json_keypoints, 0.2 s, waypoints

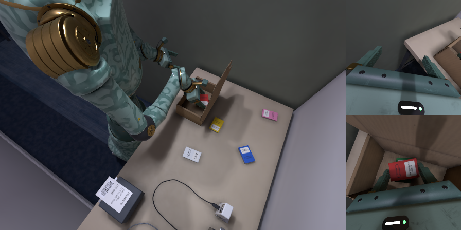R 436 -73 43, 61 -8 -79, -13 -99 0, 74. L 336 183 70, 84 15 -53, 18 -98 1, 110. Base. Camera 227 -551 765, 5 49 -87, 99 -10 1
{"right": {"points": [362.1, -62.9, 137.8, 441.7, -26.0, 43.4, 429.5, -119.4, 43.6]}, "left": {"points": [235.4, 165.5, 133.6, 347.5, 119.3, 70.9, 324.3, 247.2, 70.0]}, "base": [0.0, 0.0, 0.000]}

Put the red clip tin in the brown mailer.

{"right": {"points": [366.3, -63.3, 128.4, 445.4, -31.0, 34.1, 434.4, -114.8, 34.1]}, "left": {"points": [235.2, 165.4, 133.7, 347.3, 119.2, 71.1, 324.1, 247.1, 70.1]}}
